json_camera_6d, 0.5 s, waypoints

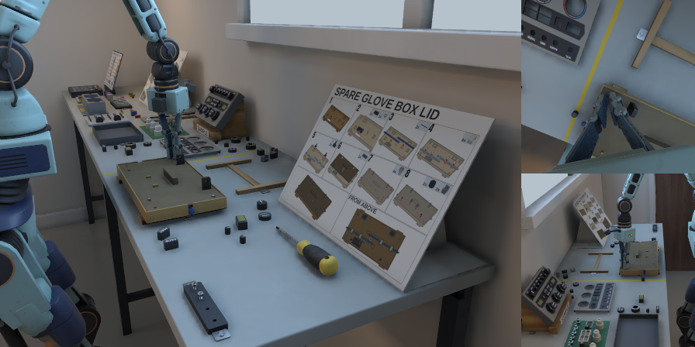R -244 -60 1287, 2 92 40, 91 15 -40, 7. Base. Camera 422, -1 -94 -33
{"arm": {"position": [-0.244, -0.060, 1.287], "rotation": [0.421, -0.373, 0.827, 0.907, 0.148, -0.395], "gripper": 0.007}, "base": [0.000, 0.000, 0.000]}

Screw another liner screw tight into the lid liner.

{"arm": {"position": [-0.245, -0.059, 1.286], "rotation": [0.999, -0.010, -0.047, -0.039, 0.393, -0.919], "gripper": 0.005}, "base": [0.000, 0.000, 0.000]}
